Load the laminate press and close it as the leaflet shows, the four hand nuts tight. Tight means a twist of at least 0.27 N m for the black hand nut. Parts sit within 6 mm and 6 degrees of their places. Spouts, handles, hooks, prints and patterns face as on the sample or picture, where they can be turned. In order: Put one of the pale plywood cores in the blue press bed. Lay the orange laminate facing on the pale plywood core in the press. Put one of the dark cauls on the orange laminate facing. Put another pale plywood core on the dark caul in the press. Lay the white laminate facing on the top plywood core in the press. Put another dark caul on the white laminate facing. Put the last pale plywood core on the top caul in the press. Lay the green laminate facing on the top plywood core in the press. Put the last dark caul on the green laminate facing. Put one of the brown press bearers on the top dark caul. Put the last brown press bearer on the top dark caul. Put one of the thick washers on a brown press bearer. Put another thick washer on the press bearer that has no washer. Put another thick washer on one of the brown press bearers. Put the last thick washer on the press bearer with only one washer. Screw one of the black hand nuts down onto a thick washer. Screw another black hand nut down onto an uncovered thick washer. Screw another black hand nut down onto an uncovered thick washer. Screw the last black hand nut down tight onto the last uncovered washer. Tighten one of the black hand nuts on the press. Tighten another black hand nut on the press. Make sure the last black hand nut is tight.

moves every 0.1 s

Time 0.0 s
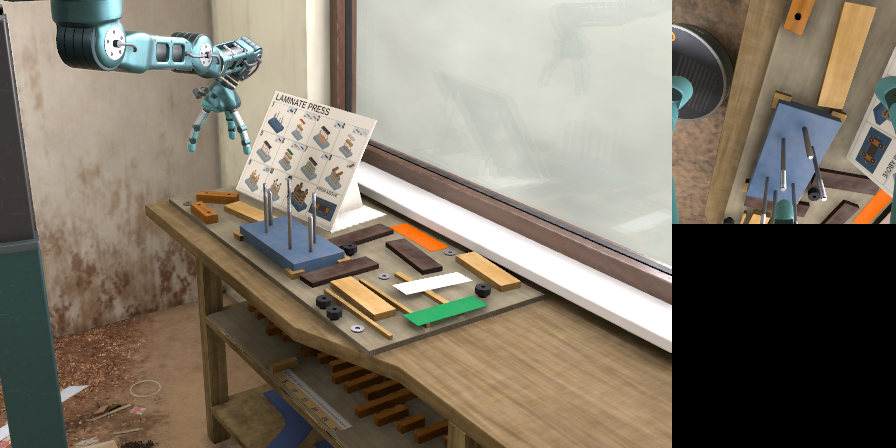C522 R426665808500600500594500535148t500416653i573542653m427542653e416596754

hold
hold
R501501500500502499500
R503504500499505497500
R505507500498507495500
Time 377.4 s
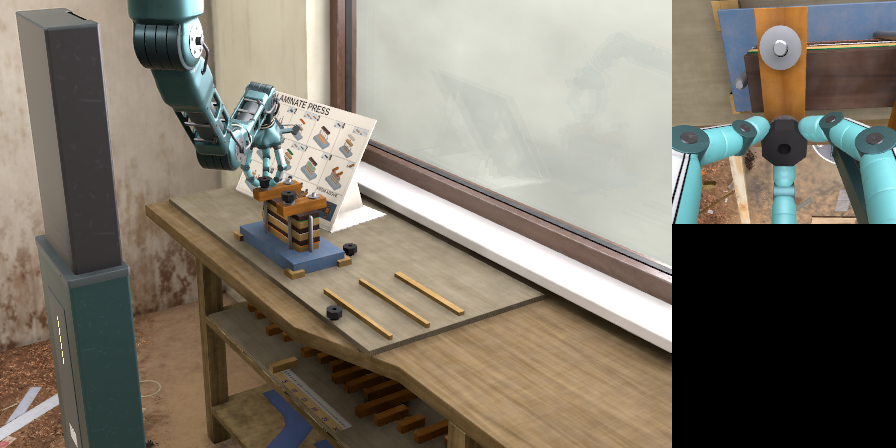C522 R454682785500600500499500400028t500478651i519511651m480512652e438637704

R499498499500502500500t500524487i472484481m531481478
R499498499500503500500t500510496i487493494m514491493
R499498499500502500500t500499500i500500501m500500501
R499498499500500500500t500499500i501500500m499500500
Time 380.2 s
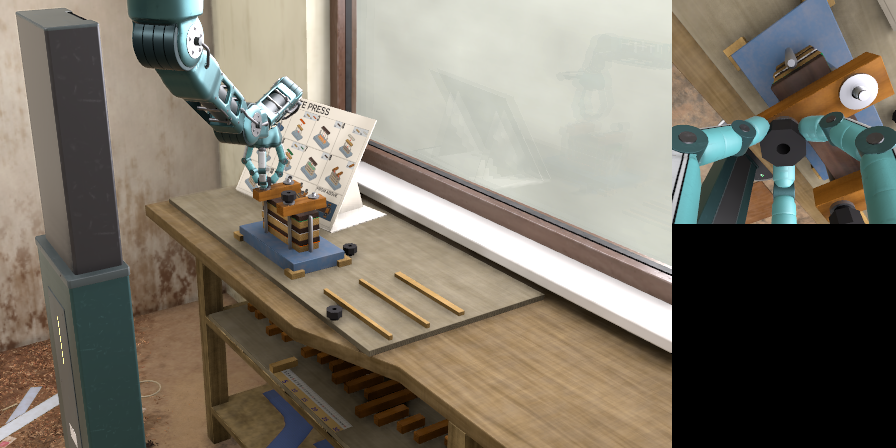C522 R454682785500600500586500449028t500478651i519511651m480512652e446625713

R500498499500514500500
R500498499500527500500
R500498499500532500500
R499498499500531500500
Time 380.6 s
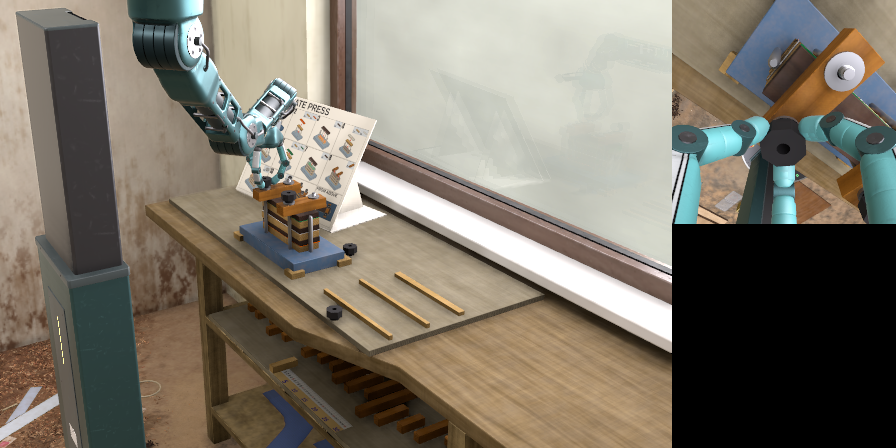C522 R454682785500600500563500422028t500478651i519511651m480512652e444630709

R499498499500520500500
R499498499500508500500
hold
hold
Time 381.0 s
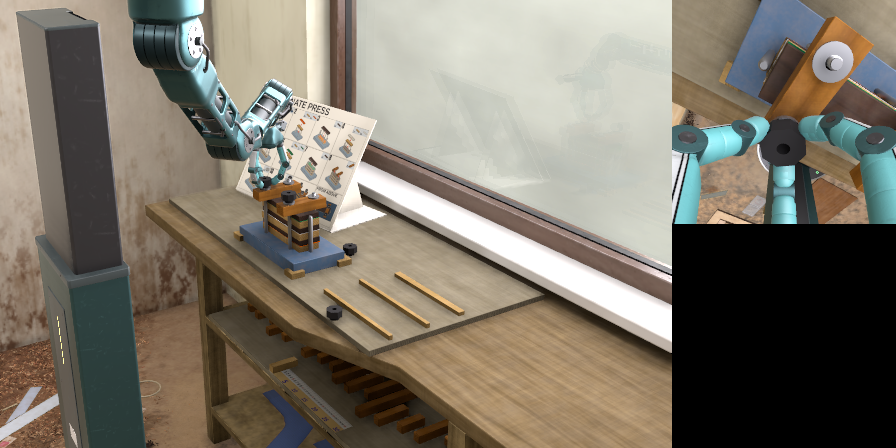C522 R454682785500600500554500416028t500478651i519511651m480512652e443633707

R499498499500516500500
R499498499500531500500
R499498499500538500500i466482475
R499498499500536500500i466482475m537478471
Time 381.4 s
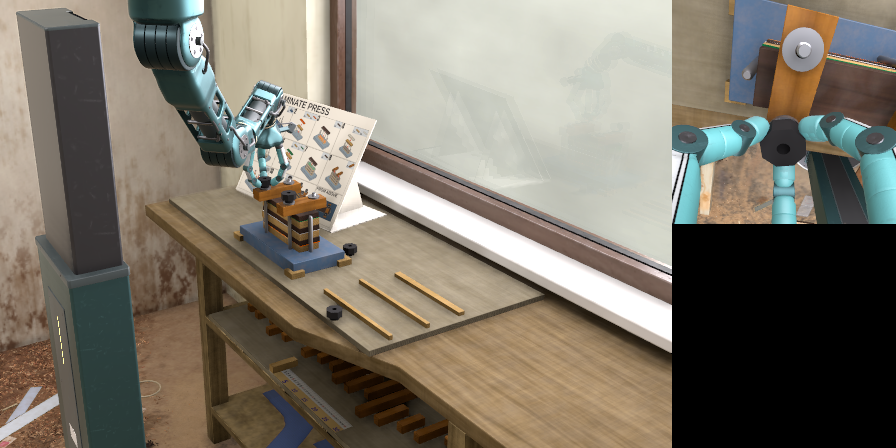C522 R454682785500600499516500401028t500478651i519511651m480512652e440635705

R498498499501523500500i466482475m537478471
Ri466482475
R499498500500503500500i466482475
Ri466482475m536478471
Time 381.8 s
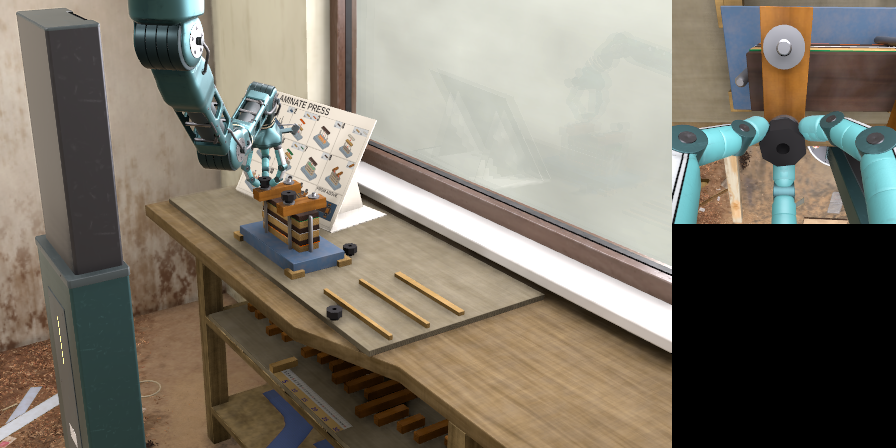C522 R454682784500600500504500400028t500478651i519511651m480511652e438637704

Ri466482475
Rt500521489i473486483m529483480
R499498500500503500500t500507497i490495496m511493495
Rt500499500i500500501m500500501
Rt500499500i501500500m499501500
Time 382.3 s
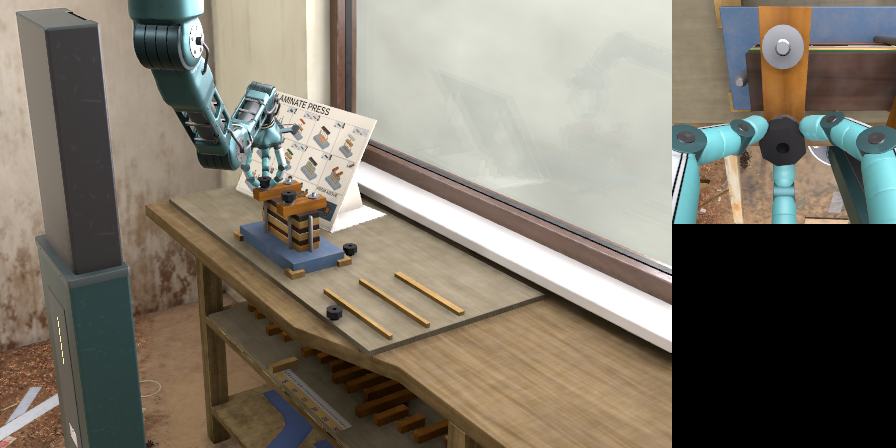C522 R454682784500600500502500400031t500476651i520512652m479512652e438637704

R499499500500500500500t500499500i501501500m499501500
R499500500500499500500t500499500i501501499m499501499
R499500500500495500500t500494500i504502499m494503499
R500500499499478500500t500492501i506503500m494504500
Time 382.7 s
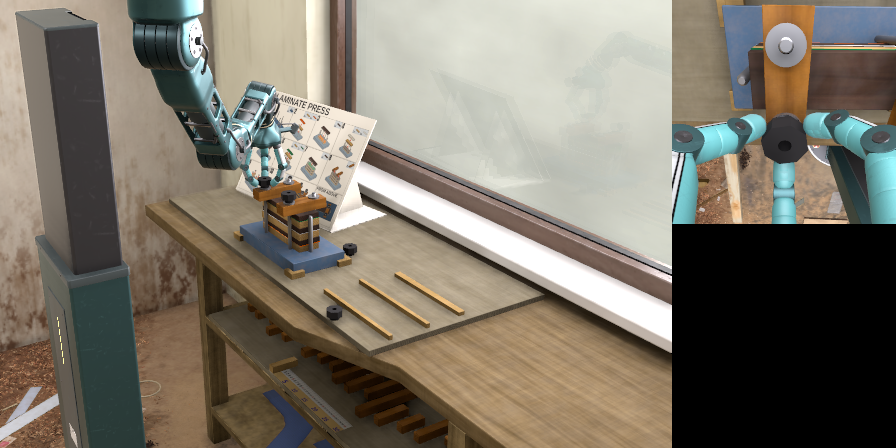C522 R454682785500600500505500400037t500474651i524514652m477513652e438637704

R501500499499459500500i507504500
R501500500500450500500i504502501
R501500501501449500500
R501500500501449500500
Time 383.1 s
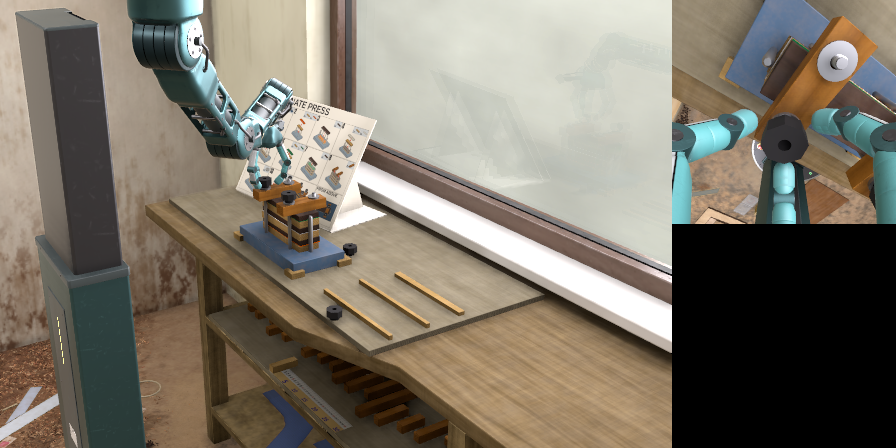C522 R454682784501600500565499424049t500467652i529517652m472516652e444631709

R501500500500450501500t500503500i498499500m502499500
R500499500500456501500t500508500i493496500m507496500
R500499501500463500500t500512500i490494500m510494500
R500500501500468500500i490494500m509495500
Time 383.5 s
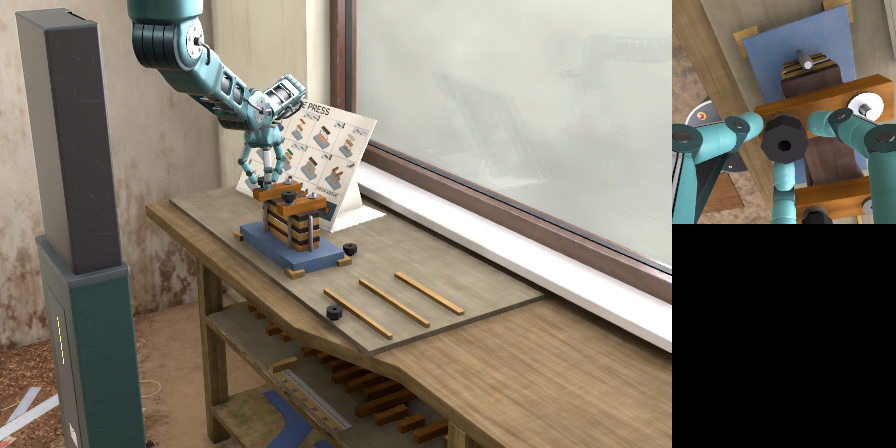C522 R454682784500600500598500479037t500474652i524514652m477513653e449617719

R500500500500479500500t500507498i491495497m509495497
Rt500515492i481489489m521488488
R500500499t500521488i475485483m528484481
Rt500522488i474485483
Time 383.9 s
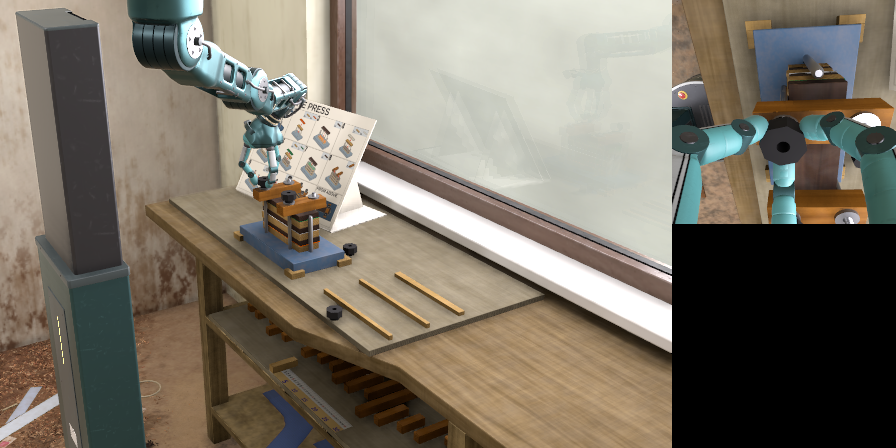C522 R454682785500600500600500498029t500477652i520511652m480512652e450609724

Rt500526485i470483478m532482477
R500499499500501500500t500529483i467481475m534480474
R500499500500512500500
R500498500500524500500i467481475m535480473
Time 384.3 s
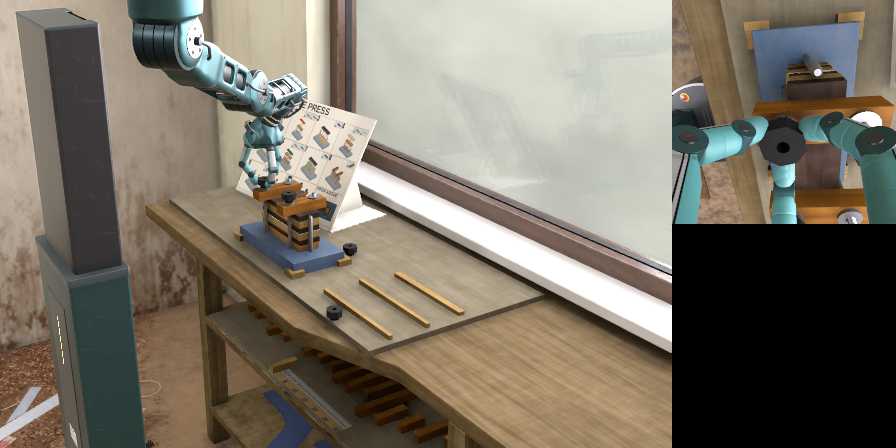C522 R454682785500600500600500491028t500478651i519511651m480511651e450612722

R500498499500532500500
R499498499500535500500
R499498500500526500500
R499498500501512500500
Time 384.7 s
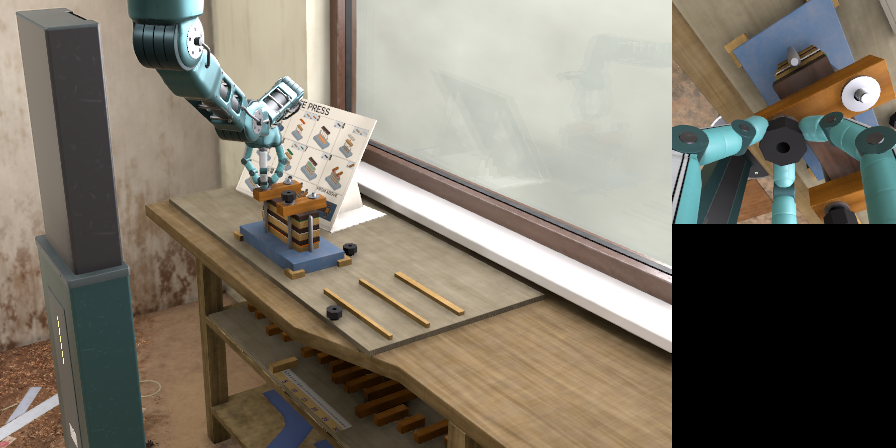C522 R454682784500600499587500451028t500478651i519511651m480511651e447625714

hold
hold
hold
hold
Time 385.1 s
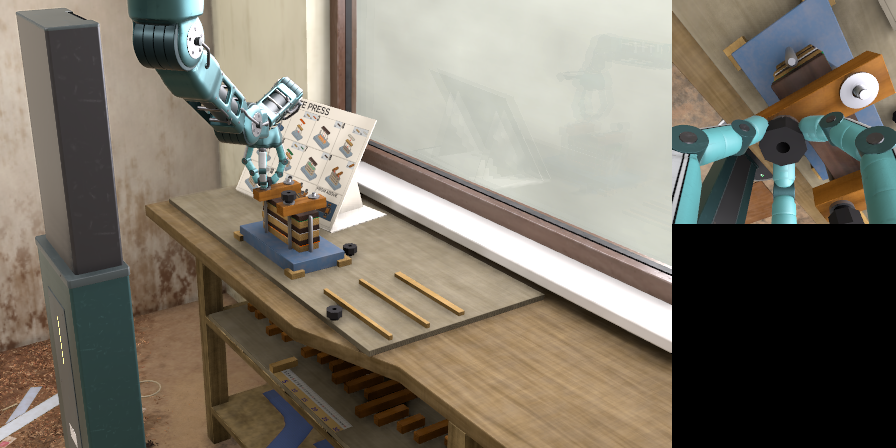C522 R454682784500600500586500449028t500478651i519511651m480511651e447625713

hold
hold
R499498500500515500500
R499498500500530500500
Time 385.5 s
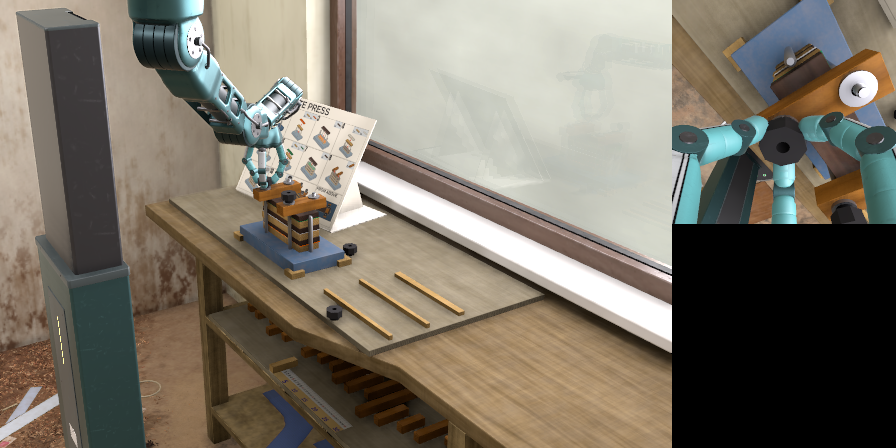C522 R454682784500600500582500443028t500478651i519511651m480511651e446627712

R499498500500537500500i468481476m535479473
R499498500500535500500i468481476m535478473
R499498500500523500500i468481476m535478473
Ri468481476m534478473
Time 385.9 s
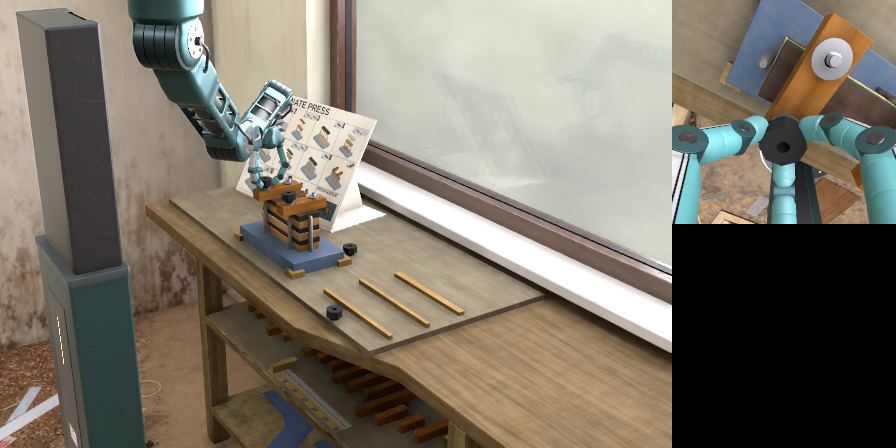C522 R454682784499600500551500414028t500477651i519511651m480511651e442633707

Rt500530482i468481476m534478473
Ri468481476m534478473
Ri468480476m534478473
Ri468480476m534478473
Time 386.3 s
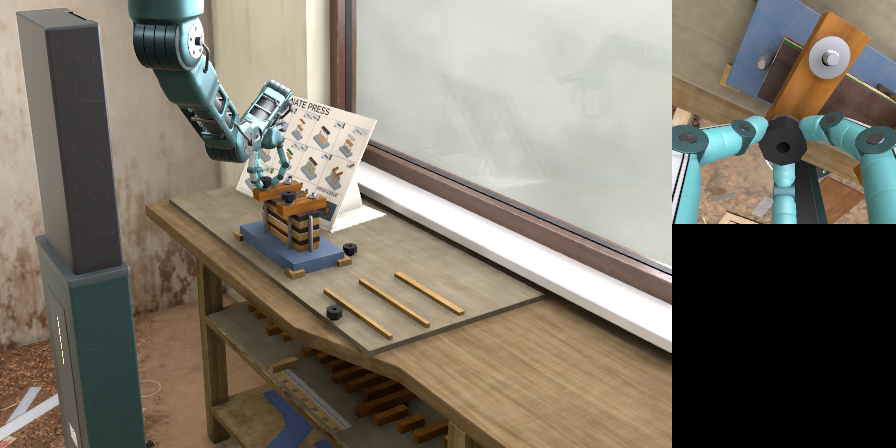C522 R454682784499600500549500413028t500478651i519511651m480511651e442633707

R499498500500503500500i468480476m534478473
R499498500500515499500i468480476m534478473
R499498500500528499500i468480476m534478472
R499498500500535500500i468480476m534478472
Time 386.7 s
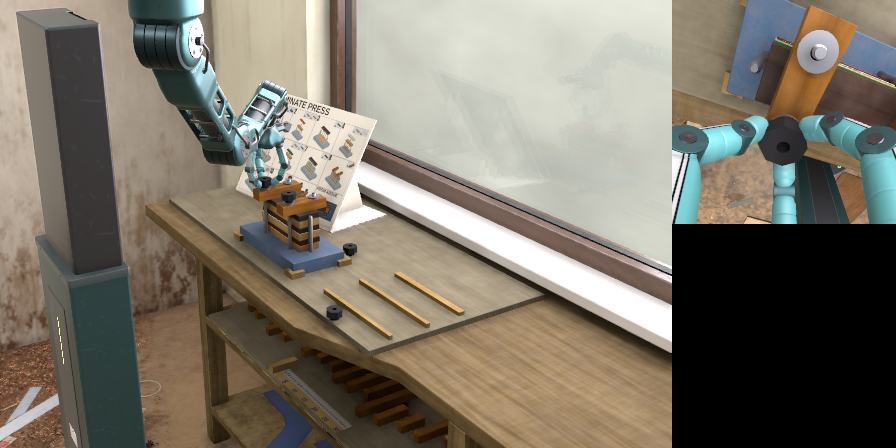C522 R454682784500600500532500405028t500477651i519511651m480511651e440635705

R500498500500536500500i468480476m534478472
R500498501500525500500i468480476m534478473
Ri468480476m534478473
Ri468480476m534478472
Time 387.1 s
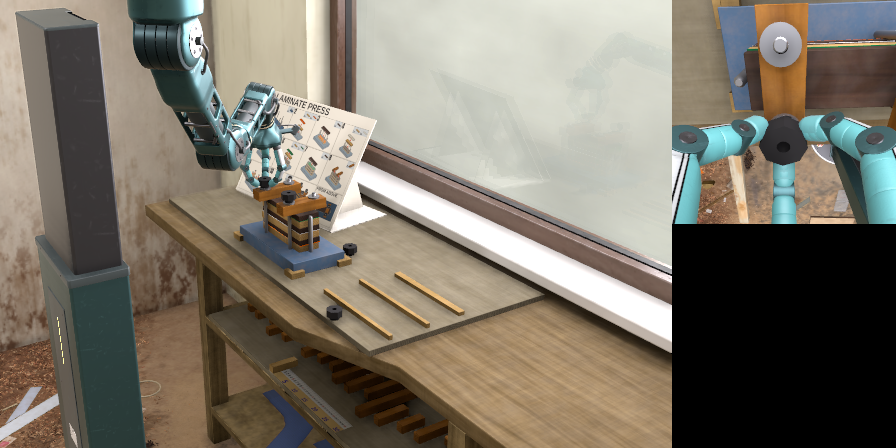C522 R454682784500600500499500400028t500478651i519511651m480511651e438637704

Ri468480476m534478472
Rt500524487i473483482m529481480
R500498500500503500500t500510496i489493495m512492494
R500498500500504500500t500499500i500500501m500500501
Rt500499500i501500500m499501500
